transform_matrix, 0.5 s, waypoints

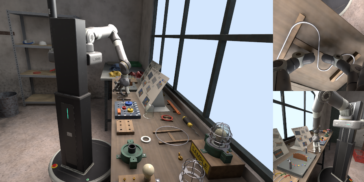R 282 -229 16, 2 3 -100, 52 86 4, 14, tips 0 -20 158, 30 123 158, 0 17 160, -30 123 159. Base. Camera -964 -795 531, 89 32 -32, 35 -93 6
matrix: -0.857 0.515 0.018 0.282 0.515 0.856 0.030 -0.229 0.000 0.036 -0.999 0.016; gripper: 0.014; thumb: 0.000 -0.020 0.158; index: 0.030 0.123 0.158; middle: 0.000 0.017 0.160; ring: -0.030 0.123 0.159
base: 0.000 0.000 0.000

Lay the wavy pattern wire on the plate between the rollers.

matrix: -0.857 0.515 0.020 0.283 0.515 0.857 0.030 -0.229 -0.002 0.036 -0.999 0.016; gripper: 0.002; thumb: 0.000 -0.014 0.158; index: 0.030 0.125 0.157; middle: 0.000 0.010 0.160; ring: -0.030 0.125 0.157
